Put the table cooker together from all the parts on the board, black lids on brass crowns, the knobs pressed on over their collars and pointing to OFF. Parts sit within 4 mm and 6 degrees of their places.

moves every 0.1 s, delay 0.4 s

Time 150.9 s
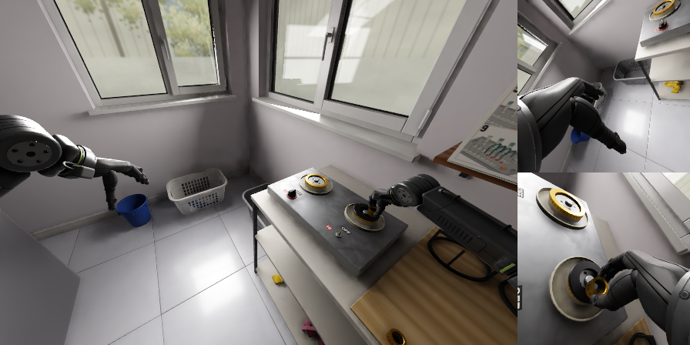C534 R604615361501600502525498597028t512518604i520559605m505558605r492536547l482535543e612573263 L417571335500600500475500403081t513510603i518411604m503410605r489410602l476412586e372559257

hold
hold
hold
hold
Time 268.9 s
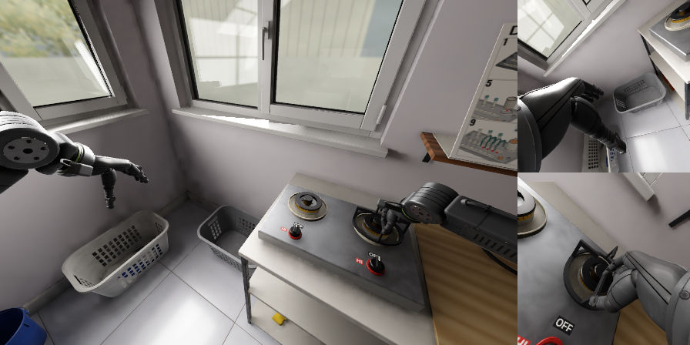C534 R598612340493600497548506588026t512514604i512569605m505538553r491536547l481535543e620560250 L417570335500600500475500403081t513510603i518411604m503410605r489410602l476412586e371559258

Rt500499500i500501500
Ri500502500
Rt500499500i500502500
Rt500499500i500502500
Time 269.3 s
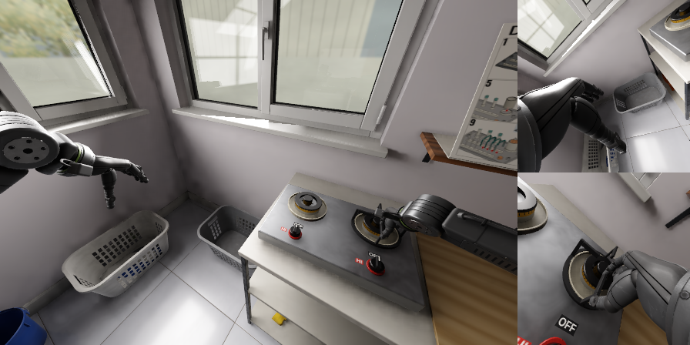C534 R598615339496600504548499588026t512514604i512569605m505538553r491536547l481535543e621561248 L417570335500600500475500403081t513510603i518411604m503410605r489410602l476412586e371559258

Rt500495499i500505500m500500501r500499501l500500501
Rt500488500i500510501m500499505r501498503l500500502
Rt501491500i501507500m500500505r500499505l501498504
Ri501502500m500500505l500499503
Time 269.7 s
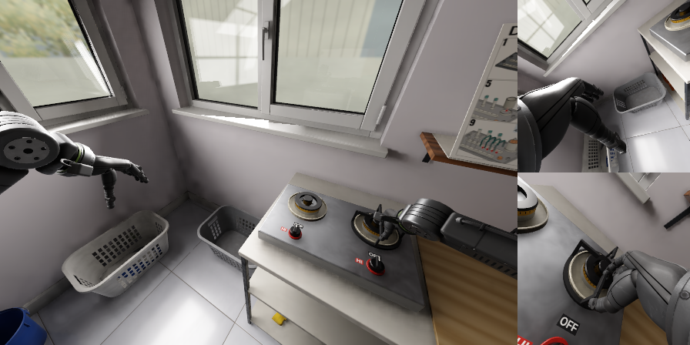C534 R597616338497600505548497588031t512511604i512572605m505538553r491536547l481535543e621562248 L417570335500600500475500403081t513510603i518411604m503410605r489410602l476412586e372559258

Rt500499500i500497500m500500505r500500502l501498503
R500499499i500497500m500499504r500500502l501499502
Rt500501500l501499502
Rr500500502
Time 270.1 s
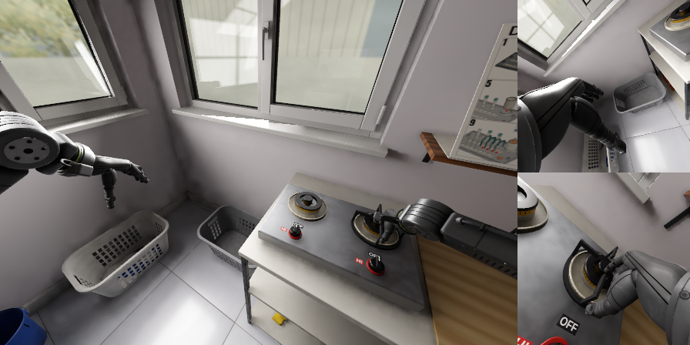C534 R598616338497600505548497588044t513502604i512580605m505537558r491534551l482534546e621562248 L417570335500600500475500403081t513510603i518411604m503410605r489410602l476412586e372559258

Rr500500502l500500501
R500499499l500500501
hold
Rr500500501
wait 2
R502488501
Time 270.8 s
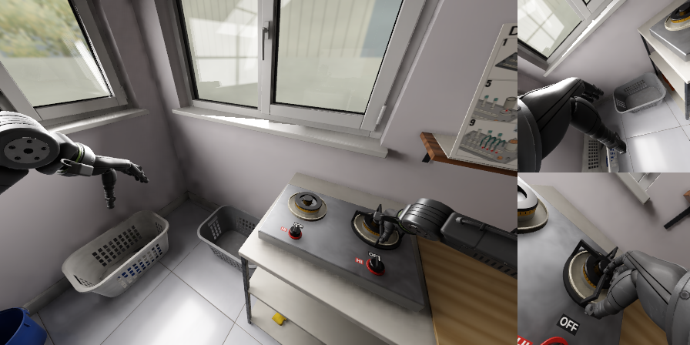C534 R597616338497600505548497588042t513502604i512577605m505536562r492534555l482532550e621562248 L417570335500600500475500403081t513510603i518411604m503410605r489410602l476412586e372559258

R506479505500499500500
R517479518500496499500e497490509
R529488532499493499500t500498500i500502500
R539497544498491498500t500495500i500504500
R544501550498490498500i500504500
R544505550498490498500
